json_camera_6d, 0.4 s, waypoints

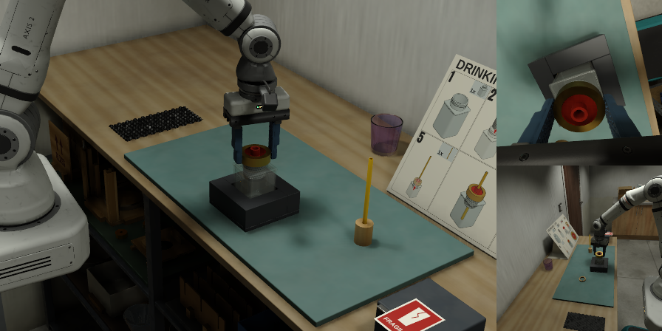R 13 -22 1527, -2 87 49, -95 14 -29, 57. Camera 853, 2 -87 -49
{"arm": {"position": [0.013, -0.022, 1.527], "rotation": [0.319, 0.470, -0.823, -0.948, 0.141, -0.287], "gripper": 0.057}}

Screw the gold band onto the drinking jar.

{"arm": {"position": [0.012, -0.019, 1.528], "rotation": [-0.550, 0.395, -0.735, -0.835, -0.285, 0.471], "gripper": 0.047}}
